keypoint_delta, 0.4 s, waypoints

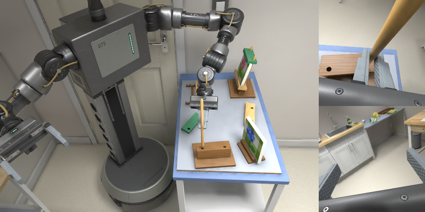R -328 434 333, 77 14 -63, -64 6 -77, 110. L 96 712 661, -17 56 -81, -97 5 24, 10. Camera 894, -7 66 75, 99 11 0

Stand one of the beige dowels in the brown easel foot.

R500500500500500499499500500 L499512499509499497490500502
